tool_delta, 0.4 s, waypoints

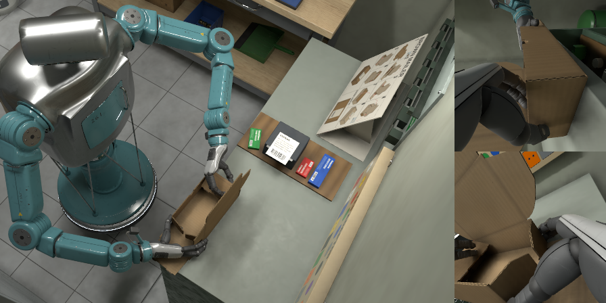R -21 1337 427, 52 28 81, 83 3 -55, 96, tips 17 -18 119, 21 115 117, 4 115 119. L 97 1306 561, 54 63 -56, 57 23 79, 41, tips 15 -19 124, 21 -77 126, 4 -74 126. Base. Camera 2209, 7 88 47, 100 -8 0

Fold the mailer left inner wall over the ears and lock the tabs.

R500500500500500500499t500504501i500497502m500497501 L511504527484497517497t500499501i500504499m500500500 B500500500
